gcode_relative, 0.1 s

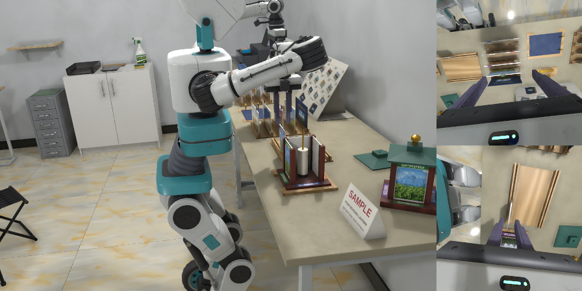R 338 -19 159, 0 -1 -100, 100 -4 0, 30. L 420 360 291, 0 0 -100, 0 100 0, 128. Base. Camera -44 -1366 634, 9 92 -37, 99 -13 -7

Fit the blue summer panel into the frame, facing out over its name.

T1 G91 G1 X0.2 Y0.9 Z-0.5
